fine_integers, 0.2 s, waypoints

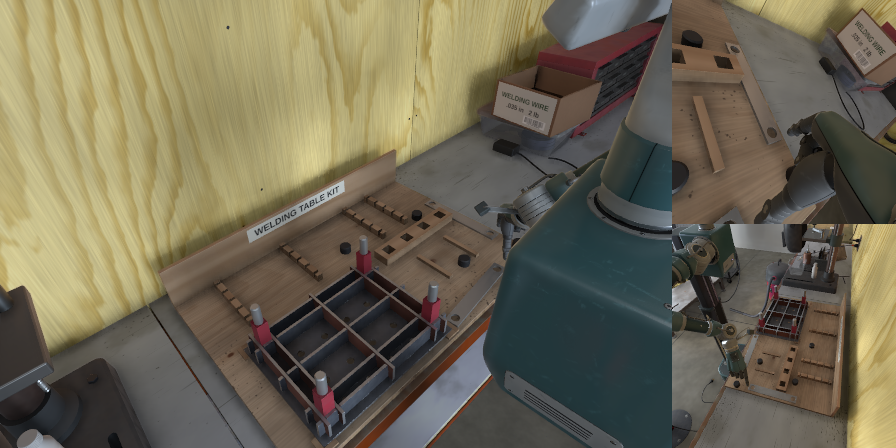R 315 -454 56, 4 -6 -100, 59 -81 7, 72, tips 15 -12 123, 16 105 124, 6 44 75, -10 40 66, -22 39 60. Base. Camera 25 371 749, 58 -53 -62, -70 -71 -6
31489,-45398,5561,29190,9511,264,7182,1476,-1228,12277,1562,10546,12380,639,4362,7451,-969,4010,6566,-2162,3868,5952,0,0,0

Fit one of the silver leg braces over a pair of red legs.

32257,-45630,5515,29442,9026,260,6503,1476,-628,12477,1462,9846,12580,647,4308,7463,-972,4025,6569,-2144,3866,5957,-2,-9,-2
